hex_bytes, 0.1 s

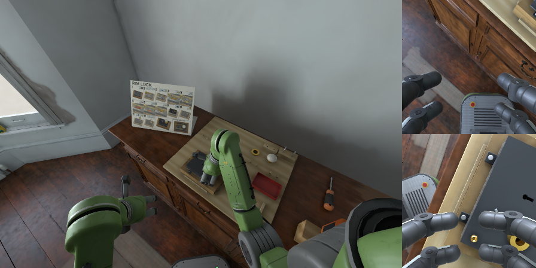R 23 629 331, -22 97 4, 20 0 98, 18, tips 18 -17 131, 18 17 131, -18 17 130, -18 -17 131. L -205 539 176, -5 91 42, 99 1 12, 58, tips 18 37 147, 18 -37 147, -18 -37 147, -18 37 147. Base. Camera 1690, 0 73 68, 100 0 0

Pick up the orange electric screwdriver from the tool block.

8097F67FE800800800DB58008008008008008008008008008008008007FA7F87FB8008008008A18008008008008008008008008008008008007B58D87BB
